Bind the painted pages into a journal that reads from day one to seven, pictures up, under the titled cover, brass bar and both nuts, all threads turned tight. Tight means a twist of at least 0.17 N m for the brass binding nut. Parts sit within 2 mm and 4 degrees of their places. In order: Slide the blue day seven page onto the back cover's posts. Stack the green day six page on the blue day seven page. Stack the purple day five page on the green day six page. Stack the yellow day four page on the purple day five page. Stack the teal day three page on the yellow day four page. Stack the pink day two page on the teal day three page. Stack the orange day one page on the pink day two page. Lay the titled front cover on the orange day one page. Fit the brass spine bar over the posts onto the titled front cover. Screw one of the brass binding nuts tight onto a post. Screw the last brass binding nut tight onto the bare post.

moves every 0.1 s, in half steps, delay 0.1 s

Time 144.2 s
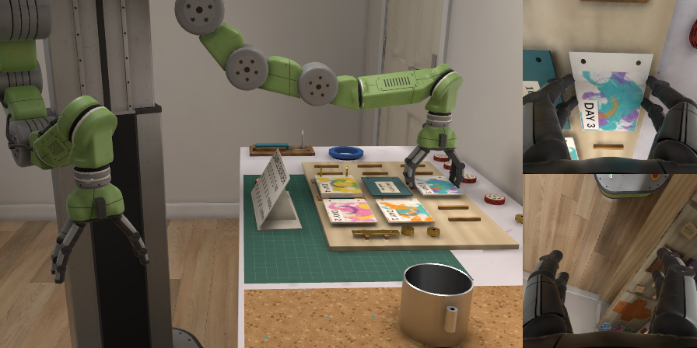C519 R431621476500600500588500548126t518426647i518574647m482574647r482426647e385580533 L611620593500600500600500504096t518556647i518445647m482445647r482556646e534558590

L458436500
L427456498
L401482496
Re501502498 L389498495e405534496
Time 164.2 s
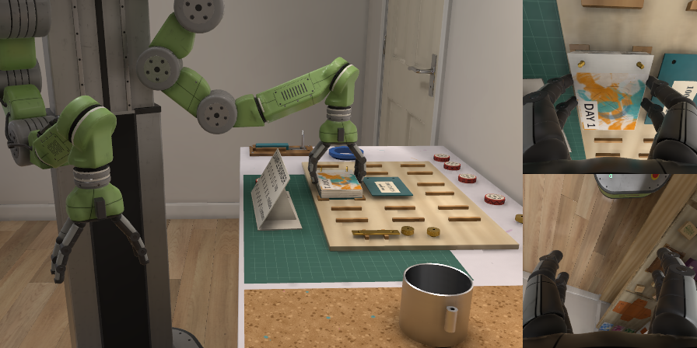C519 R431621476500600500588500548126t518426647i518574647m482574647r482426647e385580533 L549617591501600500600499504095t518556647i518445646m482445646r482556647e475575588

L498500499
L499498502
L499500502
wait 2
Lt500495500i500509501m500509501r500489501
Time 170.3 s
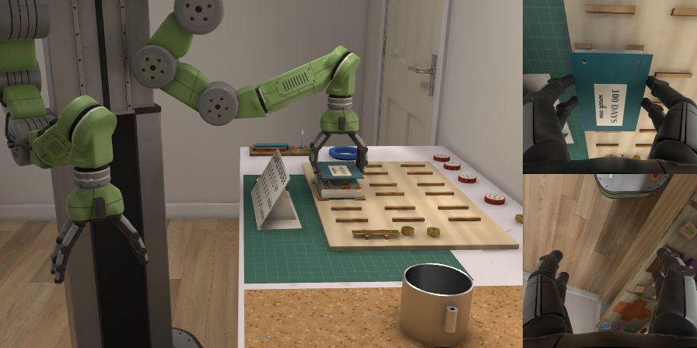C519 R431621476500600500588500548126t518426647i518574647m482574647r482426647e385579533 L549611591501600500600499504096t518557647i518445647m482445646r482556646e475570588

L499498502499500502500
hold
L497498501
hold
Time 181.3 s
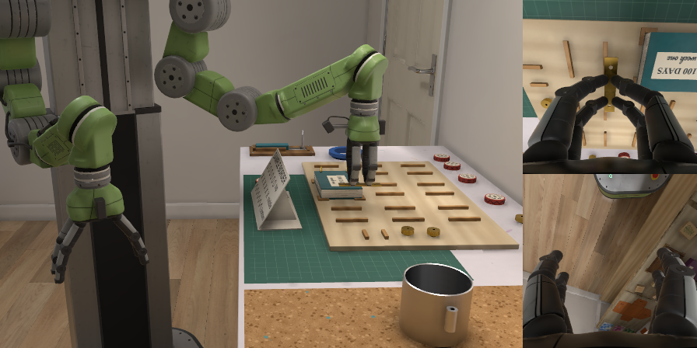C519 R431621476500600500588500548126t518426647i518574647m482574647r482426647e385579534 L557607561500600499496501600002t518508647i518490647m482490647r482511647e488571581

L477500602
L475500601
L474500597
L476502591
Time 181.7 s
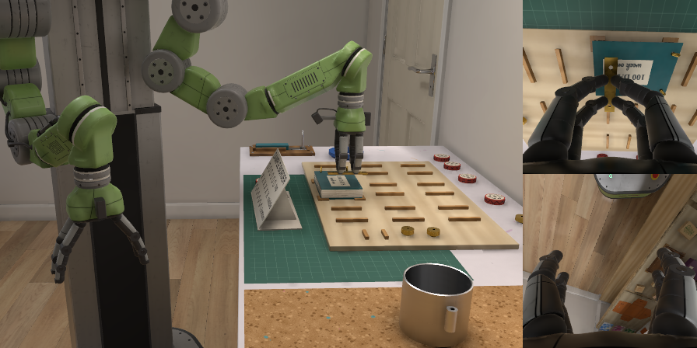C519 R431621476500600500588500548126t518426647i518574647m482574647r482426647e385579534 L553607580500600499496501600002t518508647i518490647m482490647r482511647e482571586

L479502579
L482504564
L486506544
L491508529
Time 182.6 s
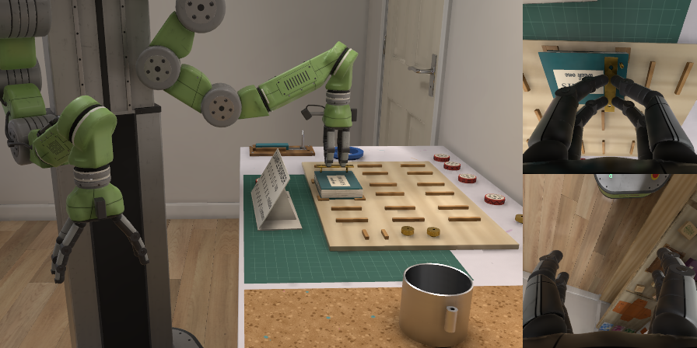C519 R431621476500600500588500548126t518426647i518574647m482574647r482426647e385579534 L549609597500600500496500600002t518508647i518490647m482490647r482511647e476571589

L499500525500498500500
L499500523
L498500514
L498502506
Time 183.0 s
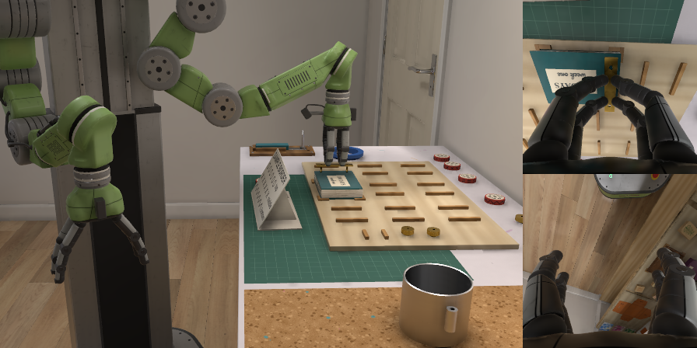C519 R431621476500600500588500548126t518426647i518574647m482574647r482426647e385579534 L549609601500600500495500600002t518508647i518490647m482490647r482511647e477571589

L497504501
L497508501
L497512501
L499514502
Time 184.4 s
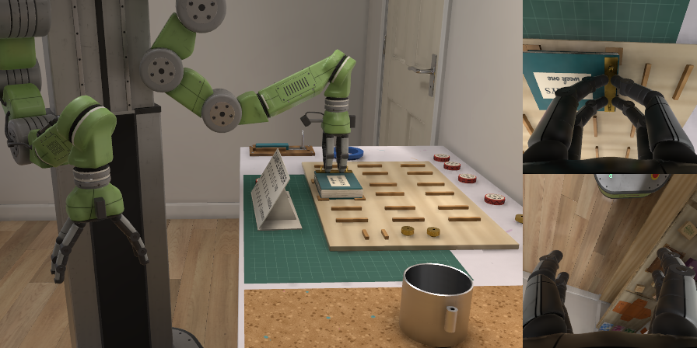C519 R431621476500600500588500548126t518426647i518574647m482574647r482426647e385579534 L549614602500600500496500600003t518509646i518490646m482490647r482511647e476575589

Lt500515501i500486501m500486500r500513500
Lt500512501i500487501m500486501r500513501
Li500493500m500493500r500507500
Li500496500r500502500
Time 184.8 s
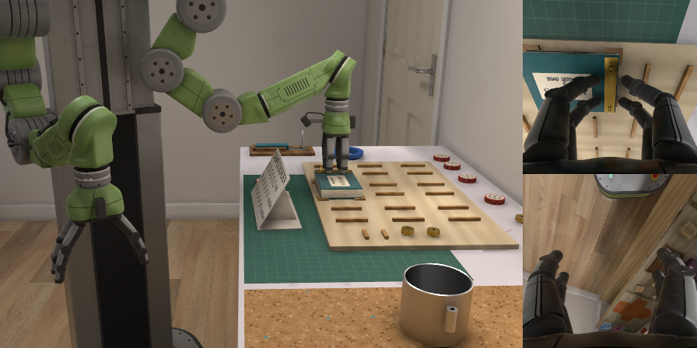C519 R431621476500600500588500548126t518426647i518574647m482574647r482426647e385579534 L549614602500600500495500600031t518524647i518477647m482477647r482524647e476575589

Li500499500
hold
Le490478499
L497494501
L498484499
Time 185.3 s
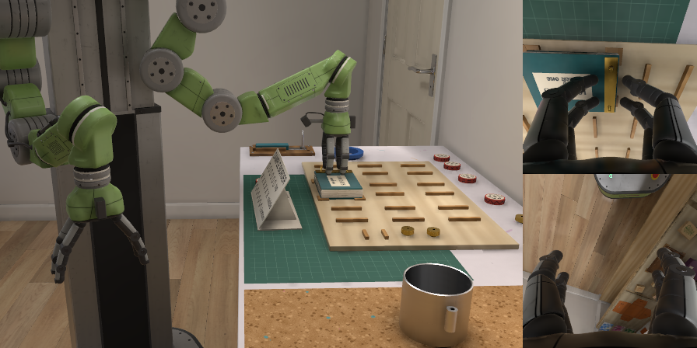C519 R431621476500600500588500548126t518426647i518574647m482574647r482426647e385579534 L549614602500600500495500600032t518524647i518476647m482476646r482524647e476574589

L504470489500492500500
L510464469500480500500
L519470445500472500500
Re500502500 L529486421500468500500e524484489
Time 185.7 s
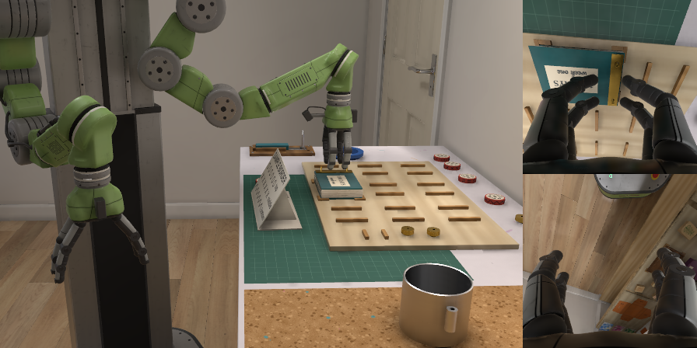C519 R431621476500600500588500548126t518426647i518574647m482574647r482426647e385579534 L550609599500600500489500599032t518524647i518476647m482476646r482524647e478571589

L535496406500468500500e530486484
L537500402498468499500e535492482
L537502402498468499500e538494478
L537500402499468497500e542494473
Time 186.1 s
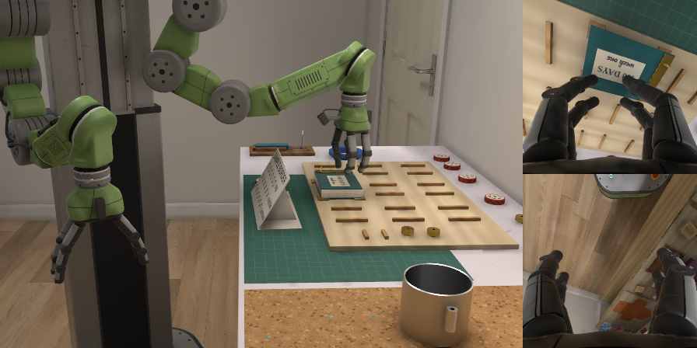C519 R431621476500600500588500548126t518426647i518574647m482574647r482426647e385579534 L558608577499600501463499593032t518524647i518476647m482476646r482524647e487568585

L535498402499468497500e545498470
L534500404499468497500e549502465
L536500404496468499500
L537500402496468499500
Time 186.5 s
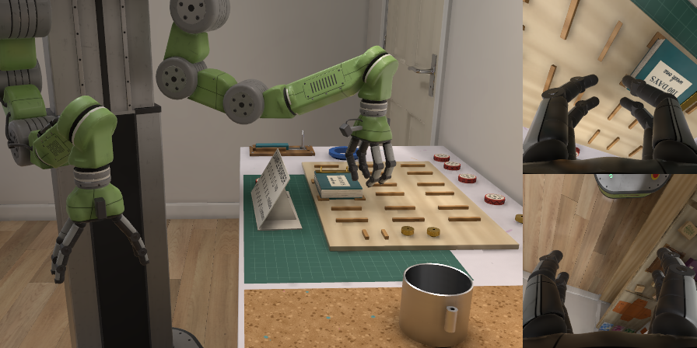C519 R431621476500600500588500548126t518426647i518574647m482574647r482426647e385580533 L565608559499600502444498583032t518524647i518476647m482476646r482524647e494567579

L537498402499468497500
L536500404499468497500
L535506406497468497500
L532516410497468497500
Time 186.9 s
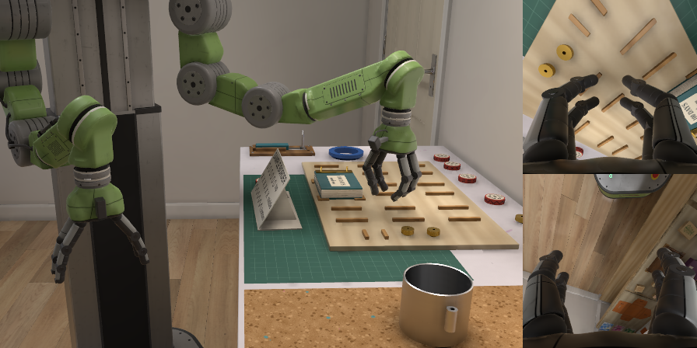C519 R431621476500600500588500548126t518426647i518574647m482574647r482426647e385580534 L573609538499600501426498567032t518524647i518476647m482476646r482524647e506567569

L524524428499468497500
L515530459499468497500
L507526483497476497500
L501512496497488497500
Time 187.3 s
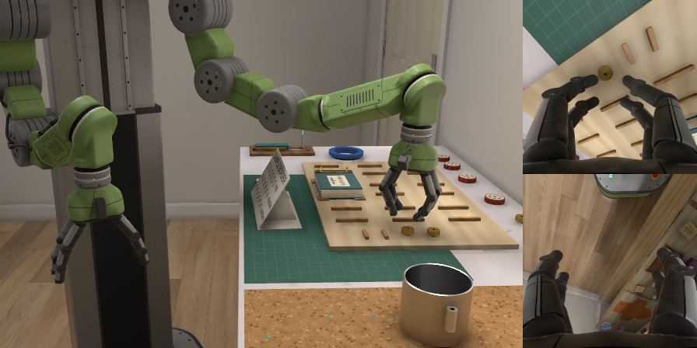C519 R431621476500600500588500548126t518426647i518574647m482574647r482426647e385580534 L579615522499600501411498545032t518524647i518476647m482476646r482524647e514568559

L497500501
hold
hold
L503508505
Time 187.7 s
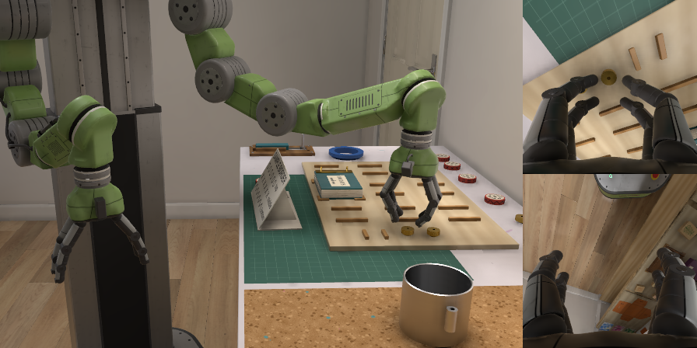C519 R431621476500600500588500548126t518426647i518574647m482574647r482426647e385580534 L579616522500600500410500543032t518524647i518476647m482476646r482524647e514569560

L504516508
L502522507
L499522504
L497518501
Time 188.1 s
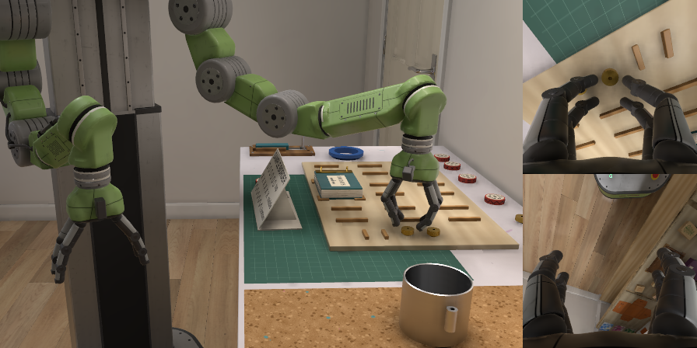C519 R431621476500600500588500548126t518426647i518574647m482574647r482426647e385580534 L580620523500600500410500543032t518524647i518476647m482476646r482524647e514571560

L498508499
L497502501
hold
hold
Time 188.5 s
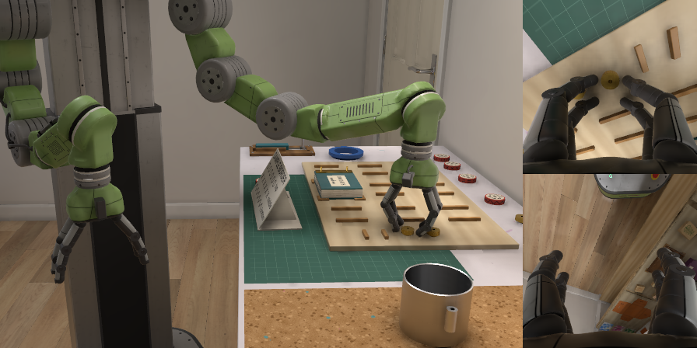C519 R431621476500600500588500548126t518426647i518574647m482574647r482426647e385580534 L580621523500600500410500543032t518524647i518476647m482476646r482524647e513571560

Lt500497500i500503500m500502501r500497500
Lt500494500i500508500m500507501r500495500
Li500510500
Lt500494500i500505500r500495500
Lt500499500i500501500m500508499r500495500
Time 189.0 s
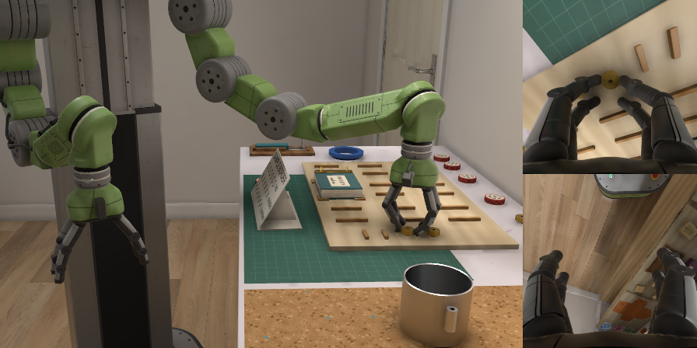C519 R431621476500600500588500548126t518426647i518574647m482574647r482426647e385580534 L580621523501600500410500543021t518519647i518482647m482479648r482519647e513571560

Lr500495500
Lt500495498i500508498m500506498r500496499
Lt500491497i500514495m500507497r500493497
L497498501t500491497i500515495m500509496r500492496
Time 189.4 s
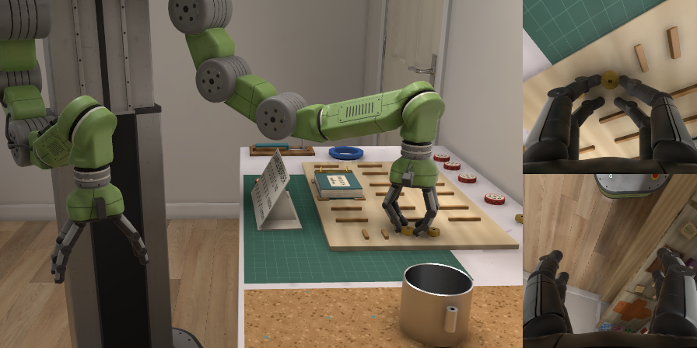C519 R431621476500600500588500548126t518426647i518574647m482574647r482426647e385580534 L580621523500600500410500543019t518518647i518482647m482487646r482513645e513572560

L497482501t500491497i500515495m500509497r500493497
L497462501500496500500t500491497
L496440507500480500500m500502499
L490428520500464500500
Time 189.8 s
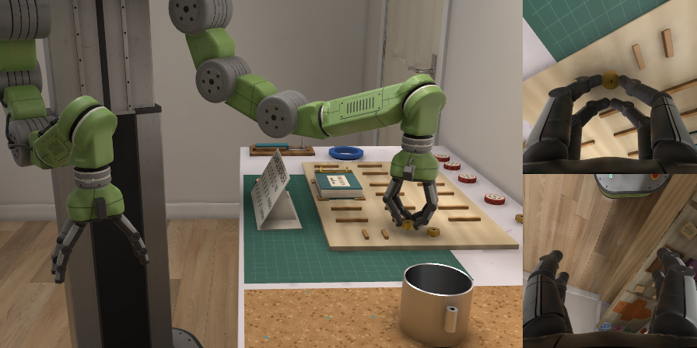C519 R431621476500600500588500548126t518426647i518574647m482574647r482426647e385580534 L580616523500600500408500540019t518518647i518483647m482494643r482508643e514570560

L481444548500458500500e486488525
L469472578500454500500
L463490593499454502500
L461498597501454503500
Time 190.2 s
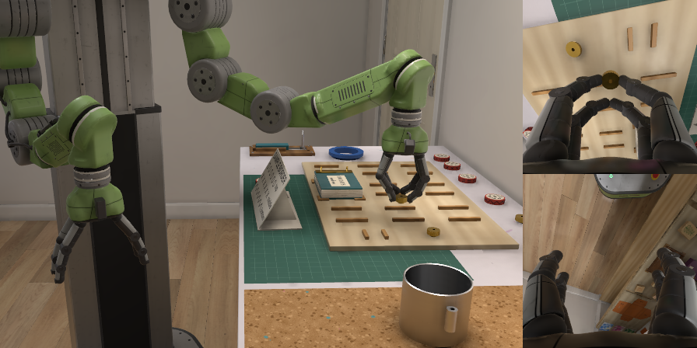C519 R431621476500600500588500548126t518426647i518574647m482574647r482426647e384579534 L575607535501600499400501510019t518518647i518483647m482493643r482507643e510569566

L464498596501454503500
L464500596501454503500
L461500597502454501500
L461500597502454501500
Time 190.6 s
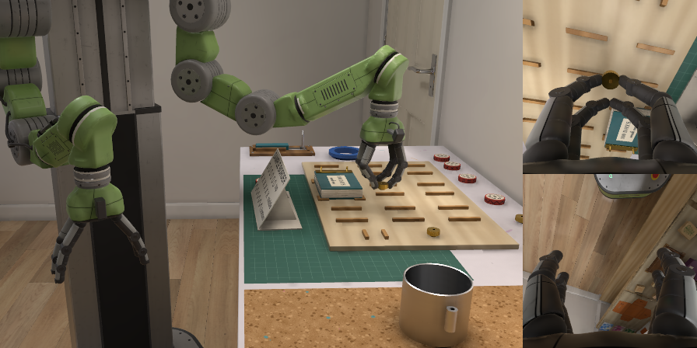C519 R431621476500600500588500548126t518426647i518574647m482574647r482426647e385579534 L567607558501600499404500472019t518518647i518483647m482493643r482507643e497573578

L461498597501454503500
L463498598501454503500
L463500598502454501500
L461500597502454501500
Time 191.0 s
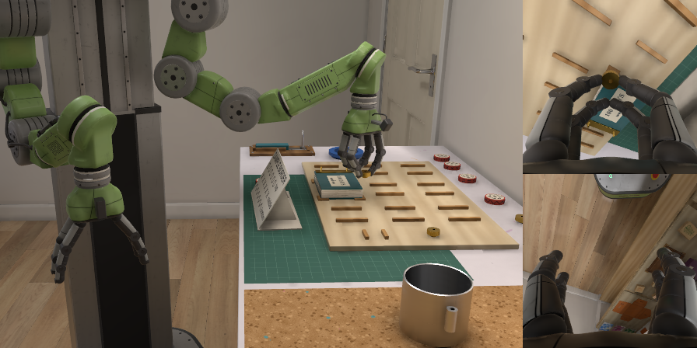C519 R431621476500600500588500548126t518426647i518574647m482574647r482426647e385579534 L559607578501600499419500442018t518518647i518483647m482493643r482507643e487573586

L461500597502454501500
L464500596501454503500
L468502584501454503500
L472504571502454501500
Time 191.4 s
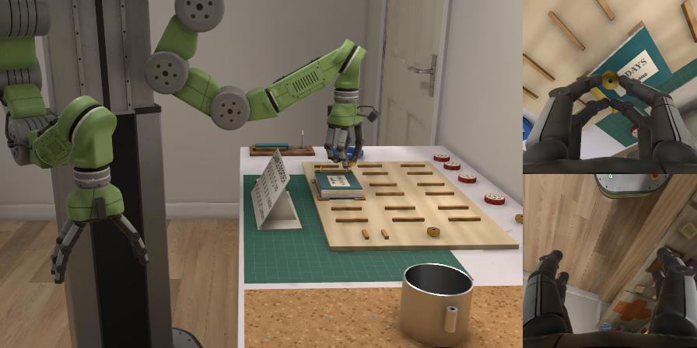C519 R431621476500600500588500548126t518426647i518574647m482574647r482426647e385579534 L552607598500600499443499418018t518518647i518483647m482493643r482507643e481573589

L480506550502454501500
L489506530502458501500
L494504513502474501500
L496500505502490501500
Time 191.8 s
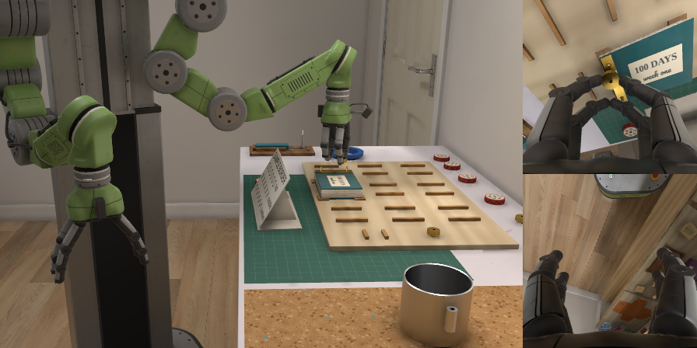C519 R431621476500600500588500548126t518426647i518574647m482574647r482426647e385579534 L549609605500600500468500405018t518518647i518483647m482493643r482507643e479574590

hold
hold
L508500496
L517502493
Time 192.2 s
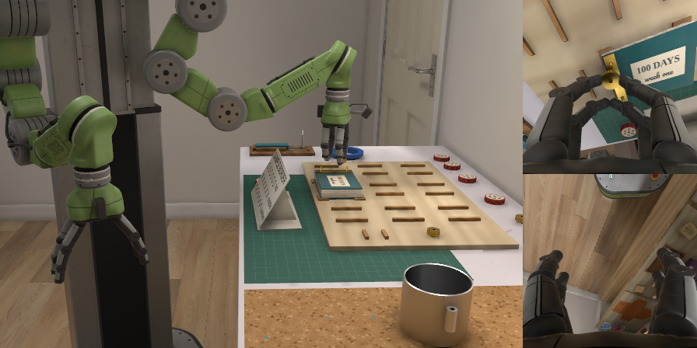C519 R431621476500600500588500548126t518426647i518574647m482574647r482426647e385579534 L550609605500600500469500405018t518518647i518483647m482493643r482507643e480574590

L517504493
L512502495
hold
hold
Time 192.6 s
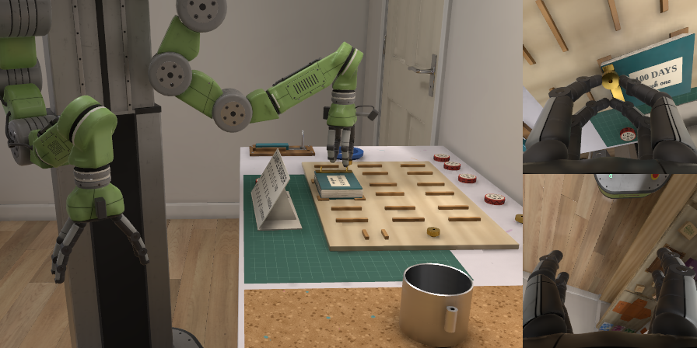C519 R431621476500600500588500548126t518426647i518574647m482574647r482426647e385579534 L553609604500600500469500405018t518518647i518483647m482493643r482507643e482575591

hold
L495502503
L497504503
L497506501
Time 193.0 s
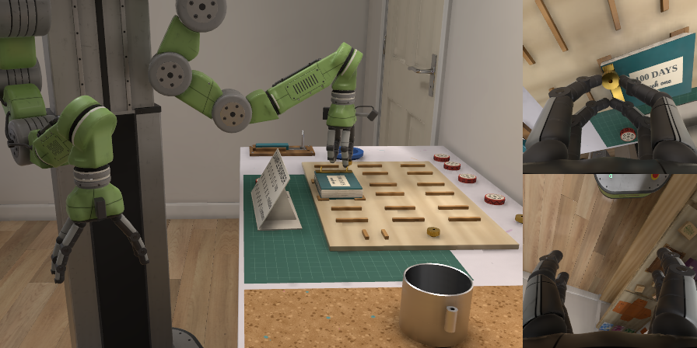C519 R431621476500600500588500548126t518426647i518574647m482574647r482426647e385579534 L552610604500600500469500405018t518518647i518483647m482493643r482507643e482575591

L497508501
L497510501
L498508499
L498506499
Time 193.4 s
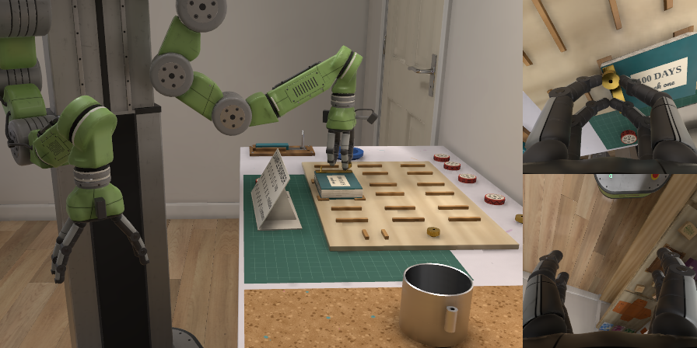C519 R431621476500600500588500548126t518426647i518574647m482574647r482426647e385579534 L553612604500600500469500405018t518518647i518483647m482493643r482507643e482577591

L497504501500504500500
L498502506500526500500
L501500509500554500500
L505500512500584500500
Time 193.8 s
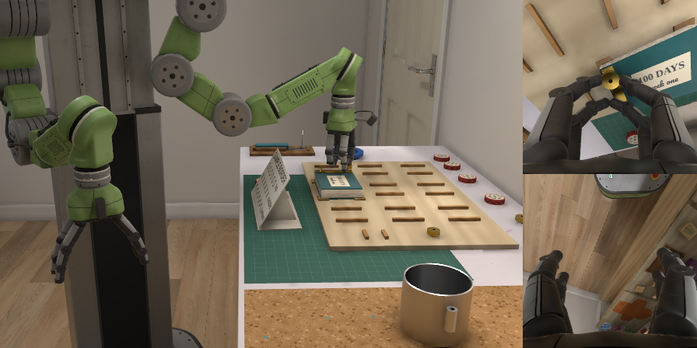C519 R431621476500600500588500548126t518426647i518574647m482574647r482426647e385579534 L553613605500600500450500413019t519518647i518483647m482493643r482507643e482577591

L508500513500604500500
L511500512500614500500
L512500508500616500500
L513500504500616500500
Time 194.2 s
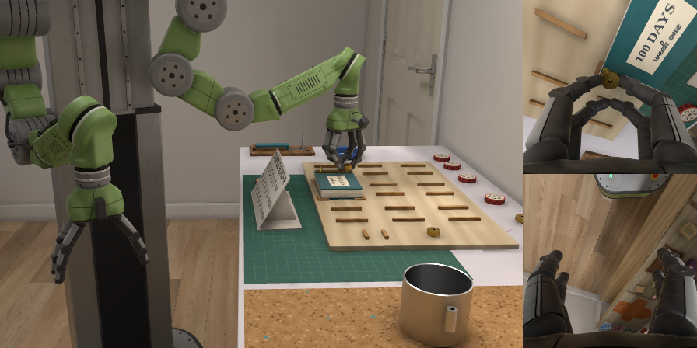C519 R431621476500600500588500548126t518426647i518574647m482574647r482426647e385579534 L556613607500600500403500476019t519517647i518483647m482493643r482507643e484573591

L514500502500614500500
L513500498500614500500
L513500493500616500500
L511500491501616498500
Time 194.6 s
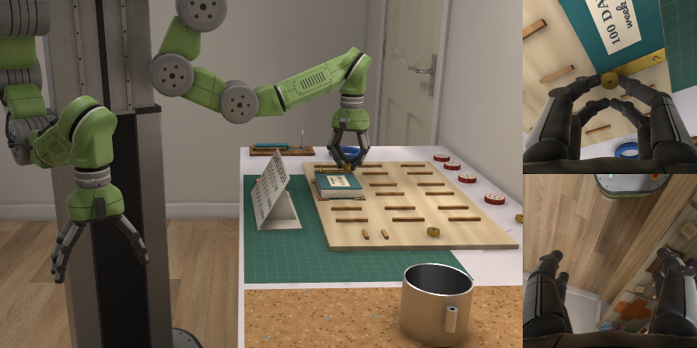C519 R431621476500600500588500548126t518426647i518574647m482574647r482426647e385579534 L559613606500600500412500548019t519517647i518482647m482493643r482507643e486570592

L508500488501616498500
L504500487500616500500
L500500485500614500500e501494496
L498500485500614500500e497502495
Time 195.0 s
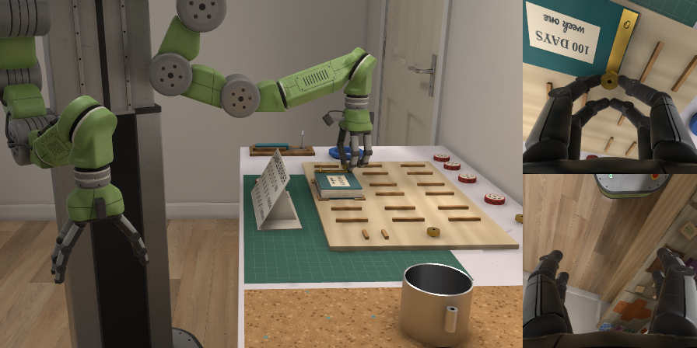C519 R431621476500600500588500548126t518426647i518574647m482574647r482426647e385579534 L562613603500600500490500599019t518517647i518482647m482493643r482507643e487566591

L494500486500616500500e495504494
L490500486501616498500e491504495
L487500488501614498500e487504496
L485500489500616500500e487504496
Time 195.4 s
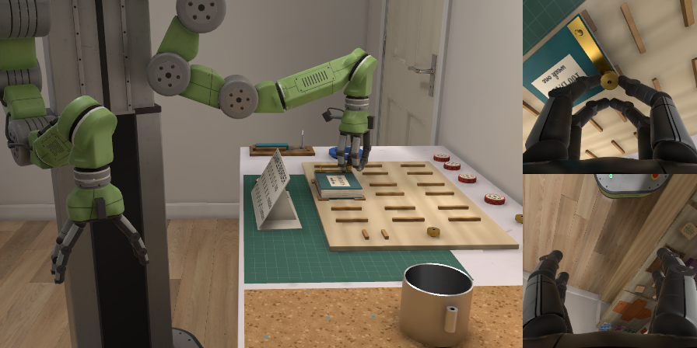C519 R431621476500600500588500548126t518426647i518574647m482574647r482426647e385580534 L560613599500600500568500573019t518517647i518482647m482493643r482507643e486566590

L481500492500616500500e485504495
L480500496500614500500e482506497
L479500500500614500500e482506497
L480500504500614500500e484506499
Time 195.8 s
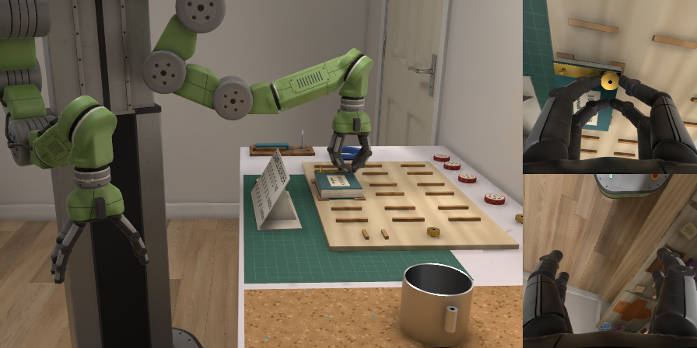C519 R431621476500600500588500548126t518426647i518574647m482574647r482426647e385580534 L557613598500600500600500496018t518517647i518483647m482493643r482507643e482567589

L481500509500616500500e484504499
L482500511500616500500e484502499
L485500514500614500500e487502500
L488500517500614500500e491504501
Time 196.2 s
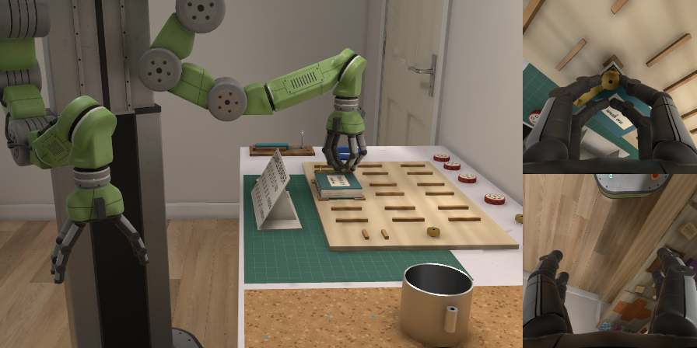C519 R431621476500600500588500548126t518426647i518574647m482574647r482426647e385580533 L553613599500600500562500422018t518518647i518483647m482493643r482507643e479568589

L490500518500614500500e493500502
L494500519500616500500e497498503
L498500518500608500500e499494502
L498500512500568500500
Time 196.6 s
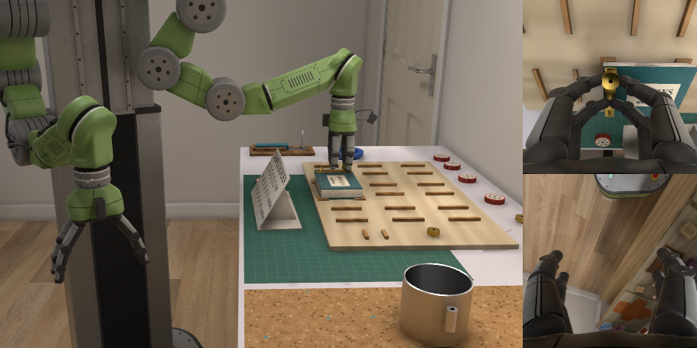C519 R431621476500600500588500548126t518426647i518574647m482574647r482426647e385580534 L552613603500600500484500401018t518518647i518483647m482493643r482507643e478567590

hold
L497500501500504500500
hold
hold
L498500499500494500500t500493498i500511496r500499500
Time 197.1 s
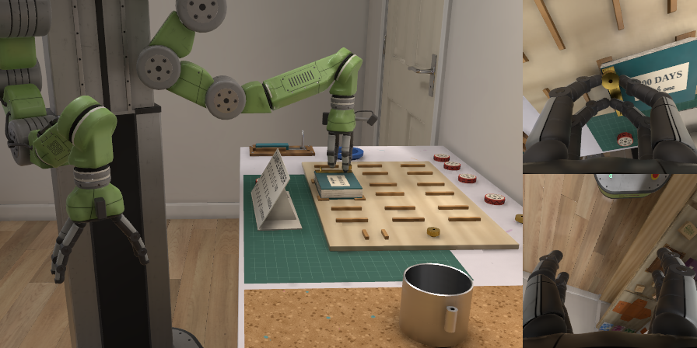C519 R431621476500600500588500548126t518426647i518574647m482574647r482426647e385579534 L552613603500600500473500404018t519518647i518483647m482493643r482507643e478567590

L499500497500480500500t500498499i500504499m500501500
L496500492500442500500t500501500i500499500m500499500r500501500
L498500487500406500500t500501500i500499500m500498500
L503498484500388500500t500502500i500498500m500498500r500502500
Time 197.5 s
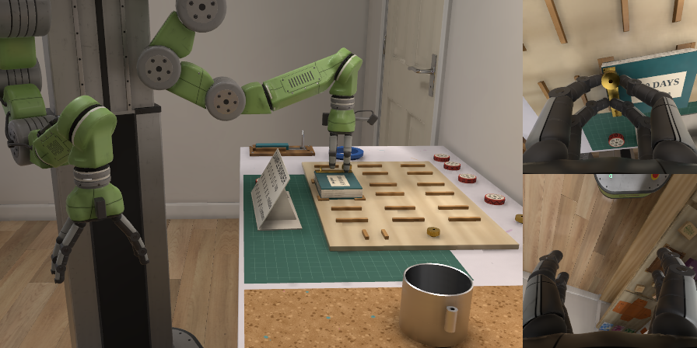C519 R431621476500600500588500548126t518426647i518574647m482574647r482426647e385579534 L552613602500600500503500400021t518519647i518482647m482493643r482508643e478569590

L507498485500384500500t500502500i500498500m500497500r500503500
L509498486500384500500t500505499i500495499m500492501r500508501
Re500502500 L512498489500384500500t500504499m500489502r500511502e513504500
L515498492500384500500t500501500m500489503r500510503e515496500
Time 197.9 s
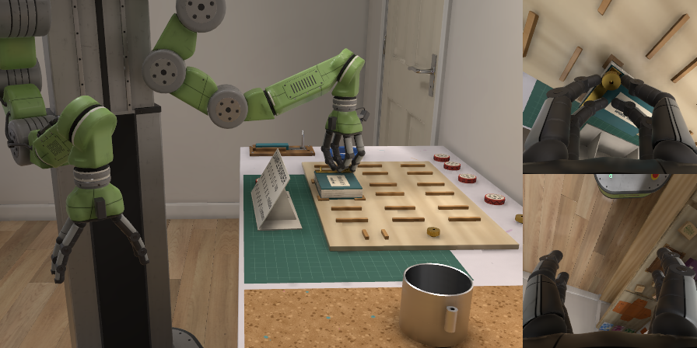C519 R431621476500600500588500548126t518426647i518574647m482574647r482426647e385579534 L554613599500600500570500429027t518522647i518480647m482489643r482511643e480573589

L514498496500384500500t500499500r500507502e516500501
L515498500500384500500m500496501r500504501e516502501
L516498503500382500500m500498501r500503501e516498503
L517498507501382498500m500498500e518500503
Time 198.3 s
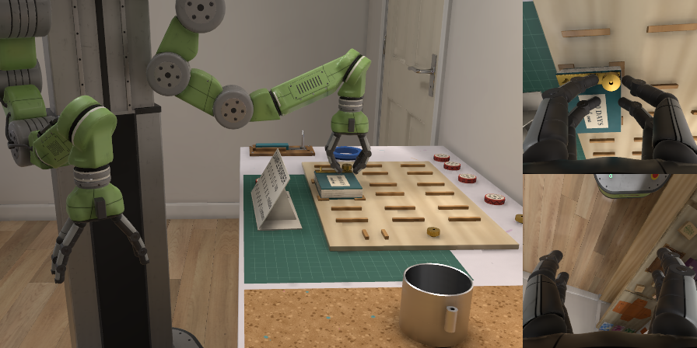C519 R431621476500600500588500548126t518426647i518574647m482574647r482426647e385580533 L558613598500600500598500518031t518524647i518476646m482478646r482522646e485572590

L513498510500384500500e515500505
L510498514500384500500m500499500e513498504
L507498517501384498500e509498505
L503498518501384498500e505502504
